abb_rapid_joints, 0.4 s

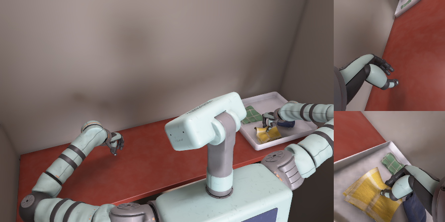R joints 66 108 -86 100 104 -24 15, 470 -529 36, 0 0 -100, 100 -1 0, 1, tips 13 23 104, 18 36 103, 6 37 105. L joints 59 66 -38 112 99 -77 30, 524 185 108, 0 0 -100, -70 71 0, 22, tips 13 -22 104, 18 -56 106, 3 -56 105. Torso joints 191. Base. Camera -274 268 947, 72 -28 -63, -36 -93 -1
T_ROB_R: MoveAbsJ [65.5,108.2,-85.6,100.1,103.7,-23.6,15.4], vmax, fine, tool0;
T_ROB_R: g_MoveTo 1.1;
T_ROB_R: Set_thumb [12.9,22.9,104.2];
T_ROB_R: Set_index [18.1,36.0,103.3];
T_ROB_R: Set_middle [6.0,37.2,105.0];
T_ROB_L: MoveAbsJ [59.4,66.3,-37.9,111.6,99.0,-77.2,29.8], vmax, fine, tool0;
T_ROB_L: g_MoveTo 21.6;
T_ROB_L: Set_thumb [12.8,-22.1,104.2];
T_ROB_L: Set_index [17.9,-56.4,105.5];
T_ROB_L: Set_middle [3.2,-56.2,105.3];
Set_torso [190.9];
Set_base [0.0,0.0,0.0];

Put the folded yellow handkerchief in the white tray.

T_ROB_R: MoveAbsJ [64.5,102.9,-85.8,95.3,101.4,-22.1,16.3], vmax, fine, tool0;
T_ROB_R: g_MoveTo 0.0;
T_ROB_R: Set_thumb [14.5,42.5,97.9];
T_ROB_R: Set_index [15.6,27.6,99.1];
T_ROB_R: Set_middle [4.3,31.8,101.9];
T_ROB_L: MoveAbsJ [59.5,66.2,-38.0,111.5,99.0,-77.3,29.8], vmax, fine, tool0;
T_ROB_L: g_MoveTo 22.2;
T_ROB_L: Set_thumb [12.2,-22.0,105.0];
T_ROB_L: Set_index [18.1,-57.1,105.4];
T_ROB_L: Set_middle [3.2,-56.3,105.3];
Set_base [0.0,0.1,0.0];
